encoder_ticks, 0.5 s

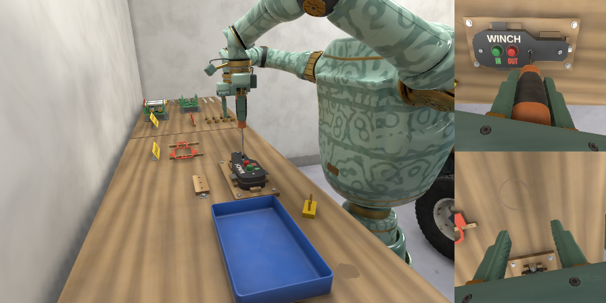R joints 123 71 -105 125 136 -111 -2, 400 -314 149, 0 0 -100, -100 -2 0, 50. L joints 135 -2 -110 87 153 -88 92, 428 -67 199, 0 1 -100, -20 -98 -1, 29. Torso joints 274. Base. Camera 611 670 375, -17 -92 -35, -98 20 -5
3447,2857,854,3471,3596,782,2029,50,3580,2023,795,3042,3787,1043,3096,29,274,0,0,2048

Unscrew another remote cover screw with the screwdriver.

3448,2857,855,3471,3598,781,2030,50,3543,2038,855,3035,3766,974,3317,0,273,0,0,2048
